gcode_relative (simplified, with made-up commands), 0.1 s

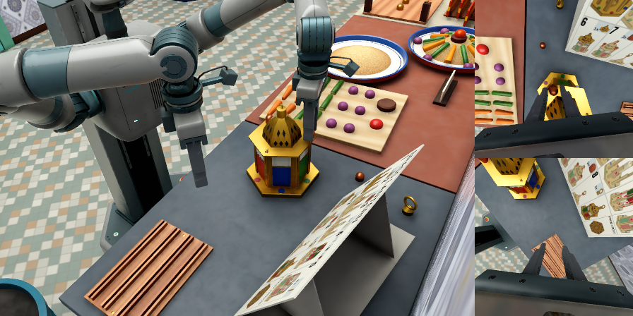R 603 -219 240, 0 0 -100, 82 -58 0, 42. L 650 113 152, 0 0 -100, 36 -93 0, 32. Base. Camera 1076 -572 794, -53 52 -67, 75 66 -8

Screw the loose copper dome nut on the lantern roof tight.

T2 G91 G1 X0.1 Y-0.6 Z-0.2 A0.0 B0.0 C11.6 S37.5
